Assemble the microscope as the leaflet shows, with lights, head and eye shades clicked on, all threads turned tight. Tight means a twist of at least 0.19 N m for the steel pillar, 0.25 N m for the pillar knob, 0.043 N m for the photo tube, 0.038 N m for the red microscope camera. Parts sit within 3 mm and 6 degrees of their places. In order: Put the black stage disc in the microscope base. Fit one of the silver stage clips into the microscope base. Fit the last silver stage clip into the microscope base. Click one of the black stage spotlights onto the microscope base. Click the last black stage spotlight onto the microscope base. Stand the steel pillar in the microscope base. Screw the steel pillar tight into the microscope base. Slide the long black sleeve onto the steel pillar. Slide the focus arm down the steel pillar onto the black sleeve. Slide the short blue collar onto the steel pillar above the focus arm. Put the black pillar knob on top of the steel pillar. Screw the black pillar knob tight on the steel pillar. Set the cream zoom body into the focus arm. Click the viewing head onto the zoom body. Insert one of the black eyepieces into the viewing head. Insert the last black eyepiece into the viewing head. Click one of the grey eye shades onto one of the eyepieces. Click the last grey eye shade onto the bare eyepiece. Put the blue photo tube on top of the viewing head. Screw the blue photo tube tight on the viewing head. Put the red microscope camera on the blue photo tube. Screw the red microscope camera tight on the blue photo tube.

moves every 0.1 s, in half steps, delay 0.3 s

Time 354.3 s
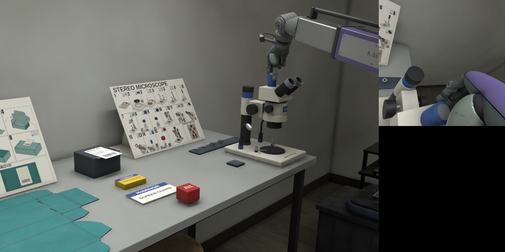C514 R579554662501600498485502599040t515520622i524575623m506575623r492531577l482533568e595507613

R501498502499390503500t500503500i500498500m500496500
R500498500498410504500t500504500i500497500m500495500
R500498500498442504500t500504500m500495500
R502498499498472501500t500504500i500497500m500495500
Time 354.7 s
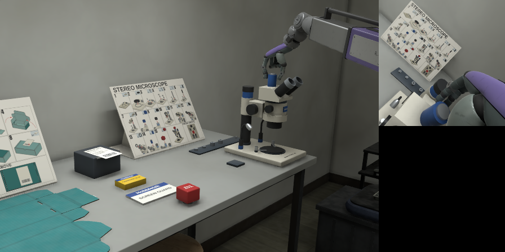C514 R579554662502600500416501555040t515520622i524575623m506575623r492532578l482532570e610507626

Rt500503500i500497500m500495500
Rt500504500m500499500
Rt500499500i500497500
R501498497498502501500
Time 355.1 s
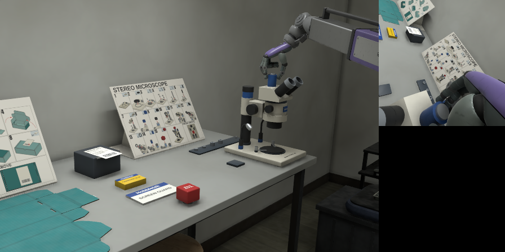C514 R579554662500600500401500513031t515524622i524572623m506570623r492532578l482532570e612507638

R501498497500512500500t500503499i500502500m500497499
R501498497500526500500t501508499i500499500m500495499r500499497l501500498
R501498497500544500500t501509498m500494498r500499496l501499496
R501498497500556500500r500499496
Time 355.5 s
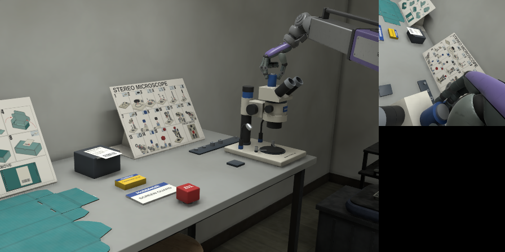C514 R579554662500600499401500514030t515524622i524570623m506569623r492532578l482532570e612507638

R501498497501552502500m500494498r500499496l501499496
R499498498503542501500r500499496l501499496
R499498498502532499500r500499496l501500496
R499498498502530499500t503508498r500499496l501500497
